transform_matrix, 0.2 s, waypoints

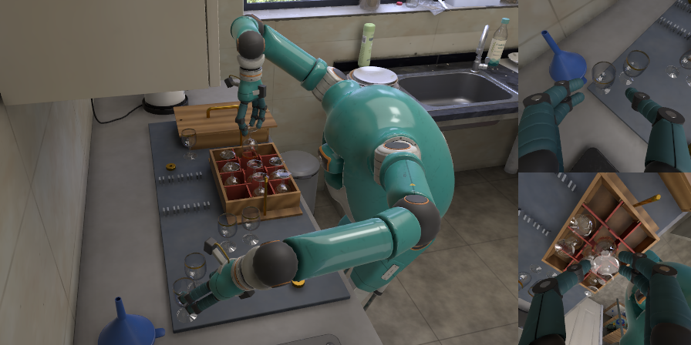R 398 -31 196, 0 1 -100, -70 -71 -1, 39, tips 0 -28 146, 12 27 147, -12 28 147. L 607 467 130, 45 -53 -71, -76 -65 0, 60, tips 0 39 146, 12 -38 146, -12 -38 147. Base. Camera 658 1084 828, -21 -80 -57, -97 24 2
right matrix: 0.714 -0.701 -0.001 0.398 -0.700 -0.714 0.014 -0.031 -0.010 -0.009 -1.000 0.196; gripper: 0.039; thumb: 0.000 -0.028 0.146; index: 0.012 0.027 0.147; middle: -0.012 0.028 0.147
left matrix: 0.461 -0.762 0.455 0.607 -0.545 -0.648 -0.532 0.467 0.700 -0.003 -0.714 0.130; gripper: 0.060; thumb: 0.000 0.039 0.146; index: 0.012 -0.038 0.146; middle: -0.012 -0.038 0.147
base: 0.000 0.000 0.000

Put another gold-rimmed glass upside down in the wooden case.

right matrix: 0.715 -0.699 0.001 0.401 -0.699 -0.715 0.017 -0.032 -0.012 -0.013 -1.000 0.169; gripper: 0.025; thumb: 0.000 -0.024 0.144; index: 0.012 0.024 0.146; middle: -0.012 0.025 0.146
left matrix: 0.461 -0.762 0.455 0.627 -0.545 -0.648 -0.532 0.445 0.700 -0.002 -0.714 0.104; gripper: 0.059; thumb: 0.000 0.038 0.146; index: 0.012 -0.036 0.146; middle: -0.012 -0.036 0.147
